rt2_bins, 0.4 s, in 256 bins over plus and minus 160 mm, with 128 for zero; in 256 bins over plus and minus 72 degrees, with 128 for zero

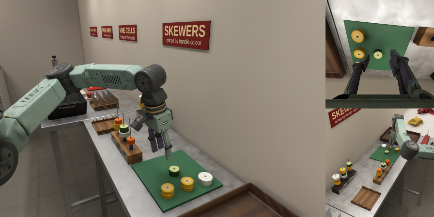R 683 -64 120, 17 1 -98, -3 100 1, 54. Camera 359 -573 489, 50 79 -35, 84 -54 0

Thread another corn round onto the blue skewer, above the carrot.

0 107 78 99 128 128 128 141
